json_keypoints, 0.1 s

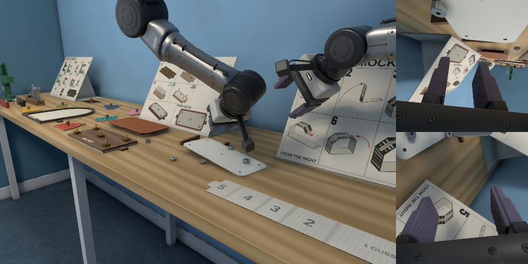R 156 55 174, 56 52 -64, 47 44 76, 70. L 206 228 91, 69 40 -60, -50 87 0, 33. Base. Camera -513 126 275, 94 21 -27, 22 -98 -1
{"right": {"points": [89.0, -7.6, 250.9, 134.7, 35.5, 139.2, 176.8, 75.2, 207.8]}, "left": {"points": [123.3, 180.6, 163.3, 192.9, 251.4, 90.9, 219.3, 205.4, 90.7]}, "base": [0.0, 0.0, 0.000]}

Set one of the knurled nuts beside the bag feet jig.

{"right": {"points": [88.7, -7.5, 250.9, 134.3, 35.7, 139.3, 176.5, 75.4, 207.9]}, "left": {"points": [123.1, 148.8, 152.3, 195.7, 216.6, 79.9, 220.1, 169.4, 79.7]}}
